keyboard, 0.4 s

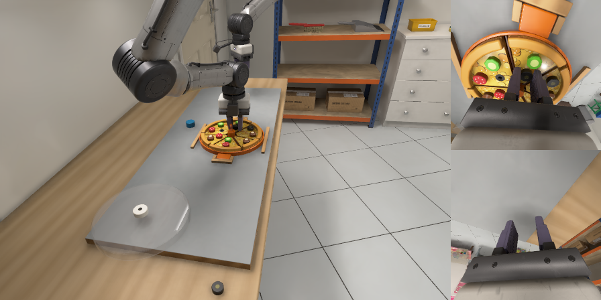R 45 369 1174, 0 100 0, -41 0 91, 35. L 5 449 840, 0 100 0, 99 0 -15, 21. Base. Camera 495, -3 54 84, 100 6 0

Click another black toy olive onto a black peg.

L> r1 z15
